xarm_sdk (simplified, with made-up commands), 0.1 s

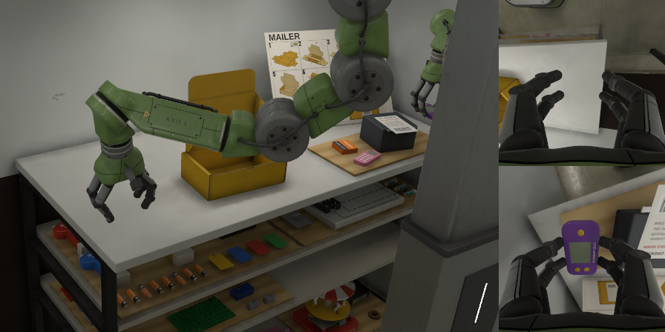R 477 -536 108, 1 -1 -100, 18 98 -1, 48, tips 19 -33 146, 18 32 146, -18 32 146, -18 -33 146. L 348 497 111, 21 -17 -96, 3 99 -17, 59, tips 19 37 146, 18 -38 146, -18 -38 146, -18 38 146. Base. Camera -764 979 826, 73 -51 -45, -54 -84 8
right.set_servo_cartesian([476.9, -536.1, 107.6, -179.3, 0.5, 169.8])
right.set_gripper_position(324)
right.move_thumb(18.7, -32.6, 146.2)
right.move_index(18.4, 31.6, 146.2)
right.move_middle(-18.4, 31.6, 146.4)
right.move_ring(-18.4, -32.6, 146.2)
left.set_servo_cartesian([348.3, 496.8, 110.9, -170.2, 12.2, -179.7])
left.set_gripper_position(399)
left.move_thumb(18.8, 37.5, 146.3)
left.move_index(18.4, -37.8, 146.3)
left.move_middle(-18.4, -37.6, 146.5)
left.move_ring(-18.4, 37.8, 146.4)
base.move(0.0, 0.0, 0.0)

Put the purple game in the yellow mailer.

right.set_servo_cartesian([474.5, -496.8, 121.8, -179.4, -0.2, 170.8])
right.set_gripper_position(225)
right.move_thumb(18.6, -16.9, 142.3)
right.move_index(18.4, 6.6, 138.3)
right.move_middle(-18.4, 5.6, 138.6)
right.move_ring(-18.4, -6.3, 138.5)
left.set_servo_cartesian([348.8, 496.6, 110.8, -170.2, 12.1, -179.7])
left.set_gripper_position(401)
left.move_thumb(18.8, 37.6, 146.3)
left.move_index(18.4, -38.0, 146.3)
left.move_middle(-18.4, -37.9, 146.5)
left.move_ring(-18.4, 38.1, 146.5)
base.move(0.1, 0.2, 0.0)
